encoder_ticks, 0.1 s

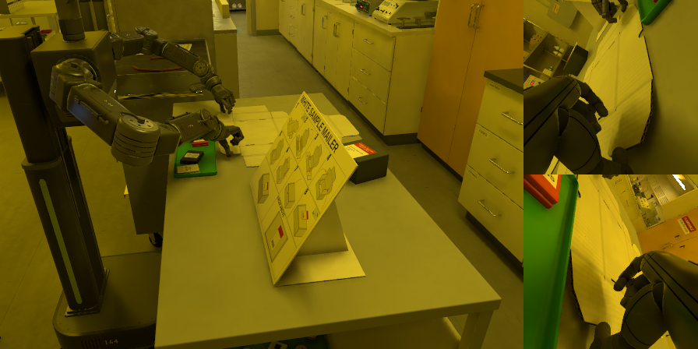R joints 71 58 -94 120 35 -30 19, 499 -111 13, 42 4 -91, 42 88 23, 25, tips 12 13 90, 13 65 91, 5 37 62, -8 34 56, -17 33 50. L joints 76 70 -98 108 113 -24 -60, 502 215 15, 32 -15 -94, -31 92 -25, 25, tips 14 -13 90, 13 -65 91, 5 -37 62, -8 -34 55, -18 -32 50. Torso joints 690. Base. Camera 404 -1365 621, 12 86 -49, 99 -15 -2
2856,2702,977,3413,2449,1701,2263,25,12,13,90,13,65,91,5,37,62,-8,34,56,-17,33,50,2916,2848,937,3281,3334,1780,1362,25,14,-13,90,13,-65,91,5,-37,62,-8,-34,55,-18,-32,50,690,0,0,2048

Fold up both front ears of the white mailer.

2877,2684,991,3430,2466,1664,2277,11,18,18,87,13,66,91,5,37,63,-8,34,56,-17,33,50,2963,2850,912,3321,3239,1793,1490,11,18,-17,88,13,-66,91,5,-37,63,-9,-34,56,-18,-32,50,690,0,0,2048
